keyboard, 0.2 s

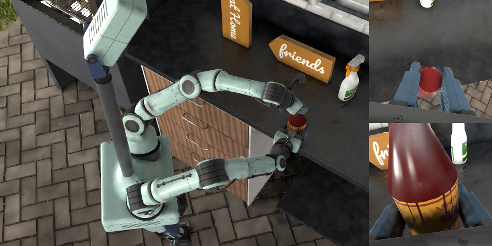R 281 1486 978, 50 18 85, 86 1 -51, 69. L 278 1360 970, 50 80 31, 53 0 -85, 32. Camera 1564, -9 82 56, 99 11 0

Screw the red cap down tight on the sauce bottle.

R> x11 L> d1 s1 e9 x14
